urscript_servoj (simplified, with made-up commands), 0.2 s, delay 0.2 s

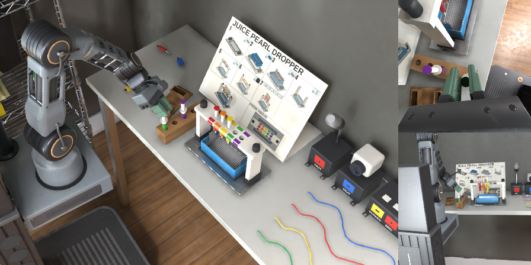R joints -14 6 136 117 -45 123, 417 -34 142, 32 -57 -75, -87 -50 1, 16. Torso joints 517. Base. Camera -122 -1059 1471, 34 52 -78, 84 -55 0
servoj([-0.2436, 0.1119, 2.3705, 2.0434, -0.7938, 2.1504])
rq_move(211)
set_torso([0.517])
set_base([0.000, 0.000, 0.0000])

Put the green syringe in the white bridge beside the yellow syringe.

servoj([-0.2392, -0.0269, 2.3089, 2.2075, -0.8996, 1.9162])
rq_move(254)
set_base([0.000, 0.000, -0.0002])
